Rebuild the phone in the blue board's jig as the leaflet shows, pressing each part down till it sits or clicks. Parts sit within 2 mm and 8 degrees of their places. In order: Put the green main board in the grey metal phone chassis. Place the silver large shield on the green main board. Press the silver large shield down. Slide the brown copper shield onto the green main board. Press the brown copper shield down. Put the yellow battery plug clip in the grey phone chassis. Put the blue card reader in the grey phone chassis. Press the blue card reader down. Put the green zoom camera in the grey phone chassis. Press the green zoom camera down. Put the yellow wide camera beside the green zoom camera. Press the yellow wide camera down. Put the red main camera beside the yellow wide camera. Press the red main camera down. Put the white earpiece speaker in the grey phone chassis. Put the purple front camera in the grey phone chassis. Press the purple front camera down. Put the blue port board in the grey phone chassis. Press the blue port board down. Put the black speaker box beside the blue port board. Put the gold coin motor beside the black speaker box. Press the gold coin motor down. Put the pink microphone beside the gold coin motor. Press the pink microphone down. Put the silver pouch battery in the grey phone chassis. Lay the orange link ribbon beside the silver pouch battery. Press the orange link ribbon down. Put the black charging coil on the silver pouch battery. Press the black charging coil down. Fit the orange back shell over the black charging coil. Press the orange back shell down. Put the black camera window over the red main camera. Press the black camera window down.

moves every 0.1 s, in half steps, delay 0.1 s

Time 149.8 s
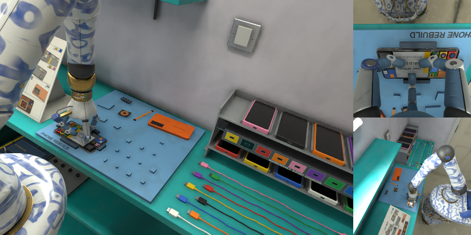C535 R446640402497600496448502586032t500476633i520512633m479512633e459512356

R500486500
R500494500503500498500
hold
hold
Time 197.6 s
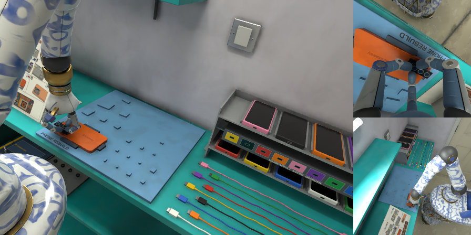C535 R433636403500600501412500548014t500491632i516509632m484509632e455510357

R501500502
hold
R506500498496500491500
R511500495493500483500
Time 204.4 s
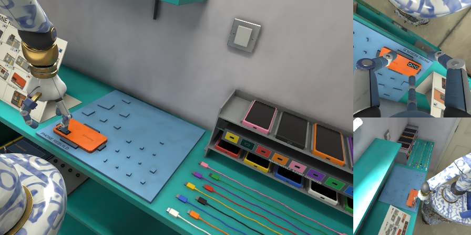C535 R431615387499600501412499548073t500455647i539522647m461523647e434496328

hold
hold
hold
hold
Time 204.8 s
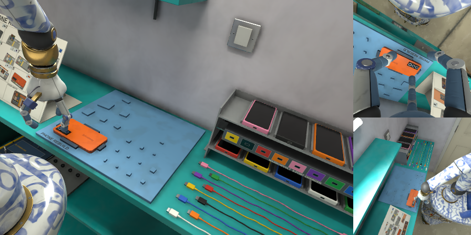C535 R431615387499600501412499548073t500455647i539522647m461523647e434496328

done
